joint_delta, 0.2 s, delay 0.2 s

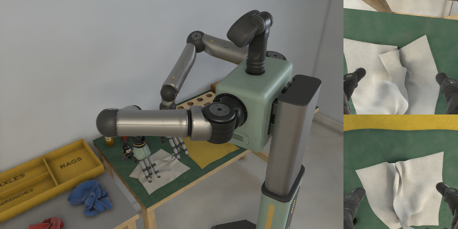R joints 104 -3 -121 101 -55 8 31, 424 55 93, -1 2 -100, -95 32 1, 112, tips 0 -66 145, 23 102 129, 0 64 147, -23 100 131. L joints 96 38 -122 107 -62 -4 -41, 478 211 54, 0 0 -100, 95 -32 0, 111, tips 0 66 146, 23 -100 131, 0 -63 147, -23 -103 129. Torso joints 774. Base. Camera -297 955 1083, 51 -65 -57, -81 -58 -6

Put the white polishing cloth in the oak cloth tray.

R489497493492504493495473t500511500i500500500m500483500r500502498 L501507498500498505493474t500489499i500498498m500518500r500500500
